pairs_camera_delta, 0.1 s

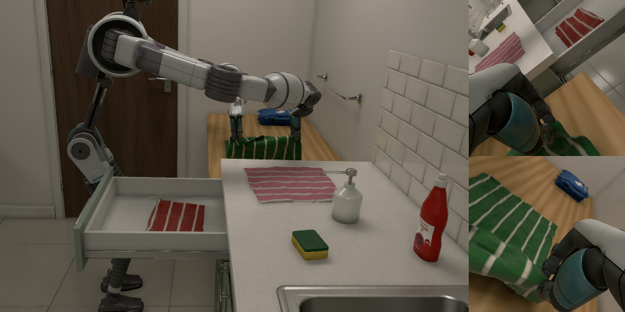R 279 -83 1986, 1 94 33, -4 -33 94, 0, tips 23 50 152, 30 70 154, 6 70 153. L 7 -91 1948, 3 94 33, -5 -33 94, 0, tips 21 -51 151, 29 -70 154, 6 -67 153. Base. Camera 1503, 5 -94 -33

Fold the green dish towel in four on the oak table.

R: position x=+1 y=+1 z=-1 grip=-1 thumb thumb_x=+0 thumb_y=+6 thumb_z=-2 index index_x=+0 index_y=-5 index_z=-1 middle middle_x=+0 middle_y=-1 middle_z=-1 | L: position x=+1 y=+0 z=+0 thumb thumb_x=+1 thumb_y=-6 thumb_z=-2 index index_x=+0 index_y=+6 index_z=-2 middle middle_x=+0 middle_y=+0 middle_z=+0 | base forward=+0 left=+0 turn_left=+0.0
